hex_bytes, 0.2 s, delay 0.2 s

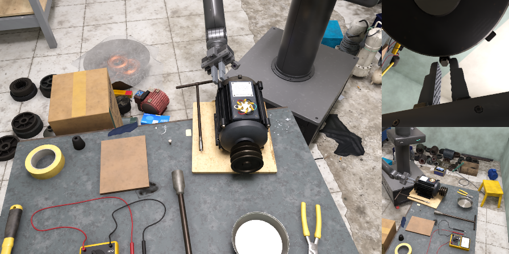R 81 710 772, -2 0 -100, 79 -61 -2, 15. Camera 871, -1 78 62, 100 1 0

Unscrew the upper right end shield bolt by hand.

8037EE8057FE800BE0EEF
